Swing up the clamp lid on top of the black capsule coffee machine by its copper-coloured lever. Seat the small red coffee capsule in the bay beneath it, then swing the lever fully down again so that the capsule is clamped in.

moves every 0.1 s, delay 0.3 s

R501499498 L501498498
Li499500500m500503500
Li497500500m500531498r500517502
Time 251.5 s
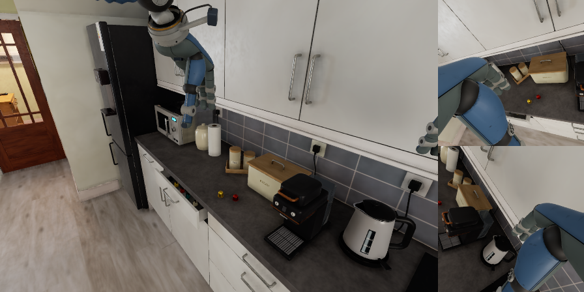C525 R620555344500600500528500596154t526483696i537667699m507668700r478668694e547445238 L486544407500600500471500404153t527517696i537333698m507332700r478331694e385469310

Li493500499m501569477r500566490
Li492500499m503585440r502593454
Li493500499m503560433r504577417
Lm503525454r504534428
Lm501506482
Lm500502490r500500489
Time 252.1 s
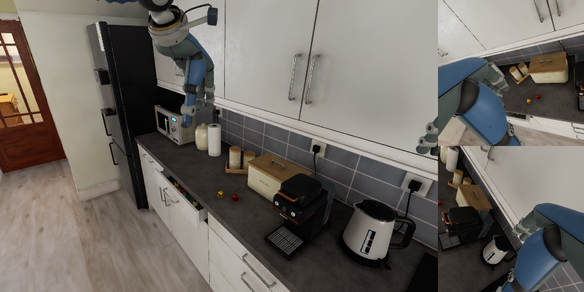C525 R620555344500600500529500596154t526483696i537667699m507668700r478668694e547445238 L486544407500600500471500404122t527517696i530333698m508405672r478401680e385469310

Lm500500493
Rt506500500i500505498m500498500r500498500
Rt516501500m500487501r500487503
Rt515517504m499487502r498487503
Rt510528506m497488502r494486502
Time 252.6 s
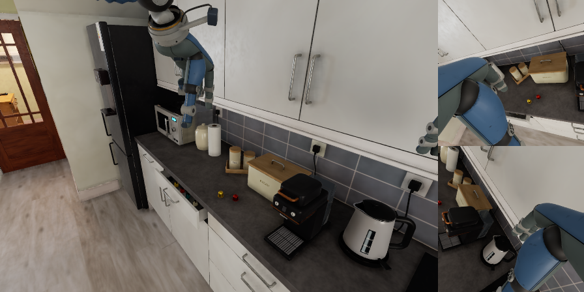C525 R620555344500600500529500596154t526483696i537667699m507668700r478668694e547445238 L486544407500600500471500404110t527518696i526334697m510430621r482435607e385469310

Rt507531504m498487500r495486502
Rt508532502m501487500r495486501
Rt507532499m503487500r498486501
Rt505532497m502487499r500487500
Rt503532495m501487499r501487500
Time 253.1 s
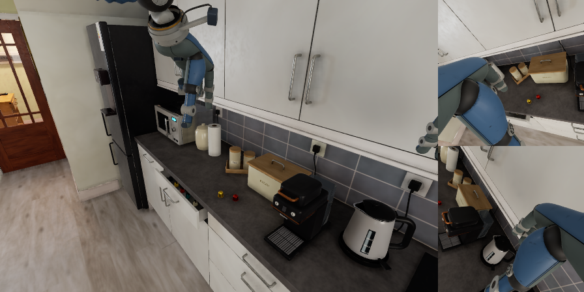C525 R620555344500600500529500596125t544509702i537669698m505651701r473650697e547445238 L486544407500600500471500404110t527518696i526334697m511430620r481435606e385469310

Rt502531492m501487498r502487499
Rt502530490m501487498r502487499
Rt501529488m500487498r502487498
Rt501528486m500488497r502487498
Rt500527484m500488497r502487497
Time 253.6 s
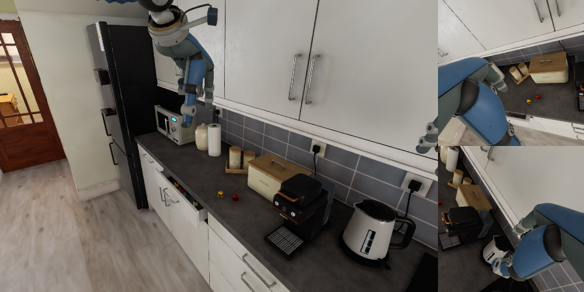C525 R620555344500600500529500596063t552559697i537669698m508629700r472627697e547445238 L486544407500600500471500404110t527518696i526334697m511430620r481435606e385469310

Rt500525482m500488496r501488497
Rt500523480m500488496r501488496
Rt500522478m500488495r501488496
R502498496t500518479m500489495r502488496
Rt499511485m500489495r502489495
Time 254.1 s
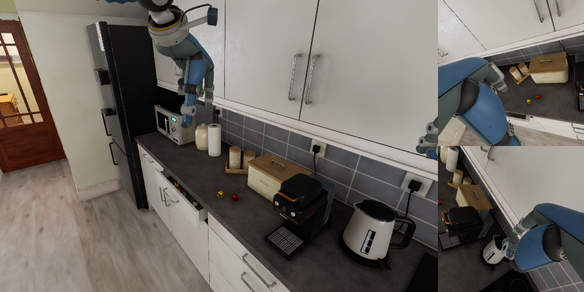C525 R620555344500600500529500596008t553604675i537669698m508608695r475606694e547445238 L486544407500600500471500404110t527518696i526334697m511430620r481435606e385469310

Rt499505493m500489494r502489495
Rt499502494m501490494r502489495
Rt503499499i501503499m501490493r501489494
Rt505496502m500490493r501490494
Rt506496503m500490493r501490493
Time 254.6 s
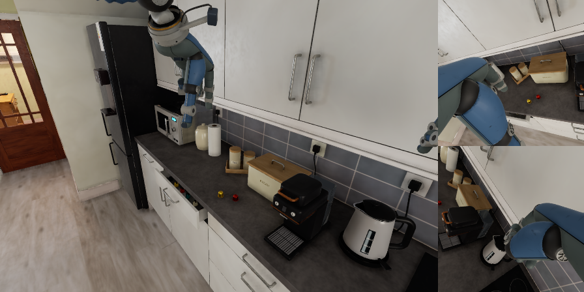C525 R620555343500600500529500596000t555628649i537669698m508590687r478587686e547445238 L486544407500600500471500404110t527518696i526334697m511430620r481435606e385469310

Rt506495503m500491493r502490493 L501499498
R501501498t506496503m500491493r502491493e501505510 L501501498
R501505498t506496503m500491492r501491493e501510510 L501506498e505509505
R501512498t506496503m500492492r500491492e501517509 L501512498e505516505
R501519498t505497502m500492492r499491492e502523508 L501519498e505523505
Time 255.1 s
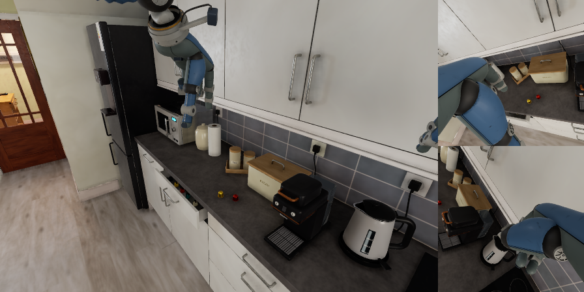C525 R620555343500600500529500596000t561624651i538672697m509573676r480570676e547445238 L486544407500600500471500404110t527518696i526334697m511430620r481435606e385469310

R501526498t501503497m500493491r501492492e504527508 L501524498e504527506
R501531498t492506496m500493491r501492492e506528508 L501530498e504529506
R501531498t488506496m501493491r501493491e506528508 L501530498e504529506
R501528498t489503498m501494491r502493491e505528508 L501528498e504528506
R501525498t492502498m500494491r502493491e503527507 L501524497e504528505
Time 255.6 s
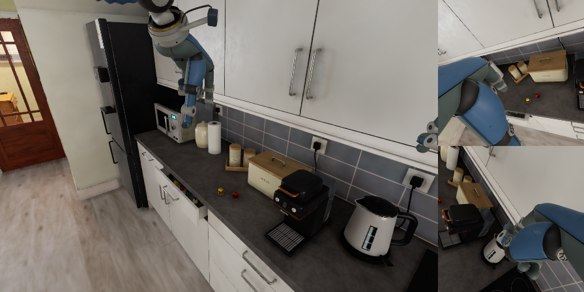C525 R620555343500600500528500596000t570620654i538672697m509560662r481556663e547445239 L486545407500600500471500404110t527518696i526334697m511430620r481435606e386469311

R500524498t495502498m500494491r502494491e503528507 L501524497e504527505
R500525498t497501498m500495491r501494491e503528507 L501524497e505528505
R500524498t499501498m500495491r501494491e502529508 L501524498e505528506
R501525498t500501498m500496491r501495490e503528508 L501524499e505528506
R501525498t500501498m500498493r501497492e503528508 L501524499e504528506
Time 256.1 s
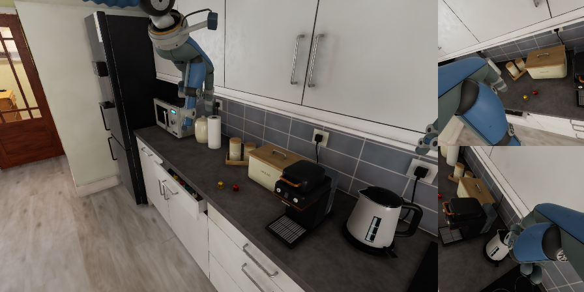C525 R620556343500600500529500596000t554627649i538672697m509550647r484544649e548445239 L486546406500600500471500404110t527518696i526334697m511430620r481435606e385469311

R501524498t500501498m500500495r500499494e503528508 L501523498e504528505
R501524498t500501497m500501496r500500495e502528508 L501523498e504528505
R501525498m500501496r500500496e503528508 L501524498e504527505
R501525498m500501496r500500496e503527508 L501524498e505527505
R501525498t500501497m500501496r500501496e504527507 L501524498e505527505
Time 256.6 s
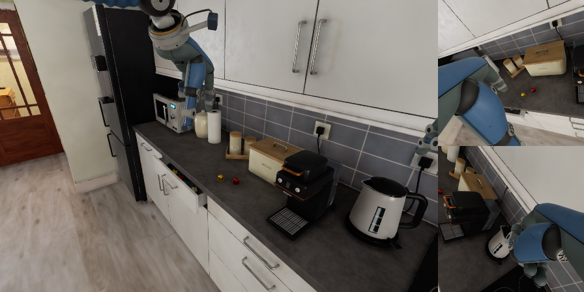C525 R620557343500600500528500596000t554627648i538672697m509545635r485538635e548445239 L486546407500600500471500404110t527518696i526334697m511430620r481435606e385469311

R501524498m500501496r500501496e503528507 L501524498e504528505
R501524498m500501496r500501496e502528507 L501524498e504528505
R501523498t500502496m500501496r500501496e501528507 L500523498e504528505
R501520499m500502497r500501496e500528507 L500519498e504527505
R501514499m500502497r500501496e499524507 L501513498e504523504
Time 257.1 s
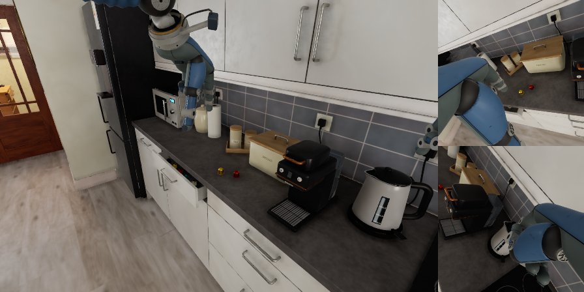C525 R620557343500600500529500596000t554627646i538672697m509546628r485539628e548445239 L486546407500600500471500404110t527518696i526334697m511430620r481435606e386469311

R501507499m500502497r500501496e500516507 L501506498e504515505
Rm500502496r500501497e501508507
R501499498r499501497
Rm500502496r499502497
Rt499502497r500502497
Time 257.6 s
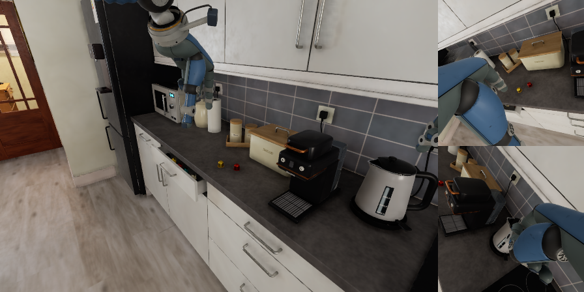C525 R620555343500600500528500596000t554628645i538672697m509549622r485540621e547445239 L486544407500600500471500404110t527518696i526334697m511430620r481435606e385469311

Rm500502497r500502497
Rm500502497r500502496
R500500498m500502497 L501500498
R496510501500501501500m500502497r500502497 L504507499500504500500
R490523506500503502500m500502497r500502497e508502514 L508517499501508500500
R480538510501505503500m500502497r500502497e515501514 L513530500501513500500
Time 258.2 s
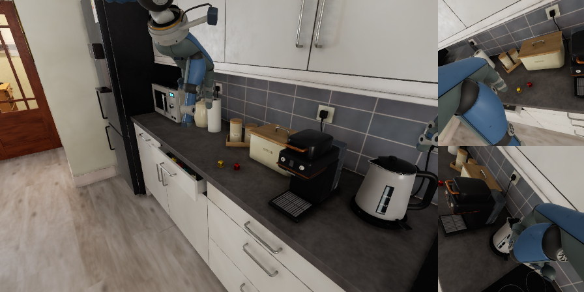C525 R620554343500600500528500596000t553628645i537672696m509553615r484544614e547445239 L486544407500600500471500404110t527518696i526334697m511430620r481435606e385469311

R472546512501507504500m500502497r499502497e515502514 L516538501501517499500
R463547511503507504500m500502497r499502497e515501510 L518544501501520499500
R456543510505507505500m500503497r500502497e520499505 L518546500501521498500
R456532507506505505500r500502497e528495498 L517540499501519498500
R461521503506503504500m500503498r500502497e538493494 L514532498501515498500
